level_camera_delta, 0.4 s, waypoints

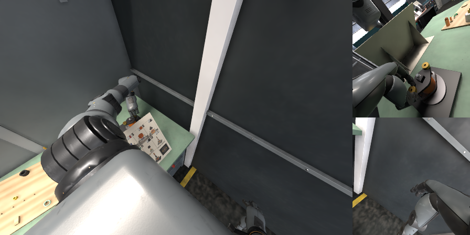R 308 708 -16, 0 100 1, 64 -1 77, 96, tips 17 -13 122, 29 106 123, 6 107 125, -18 107 121. L -297 644 532, 3 100 -5, -35 6 94, 5, tips 18 -31 123, 25 -61 124, 6 -45 64, -14 -42 57. Base. Head 40 52. Camera 1543, 0 78 62, 100 0 0

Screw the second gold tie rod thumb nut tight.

R501500500500500500500t500500500i500500500m500500500r500500500 L503500500500501500495t503470487i497530484m500500500r500501500 B500500500
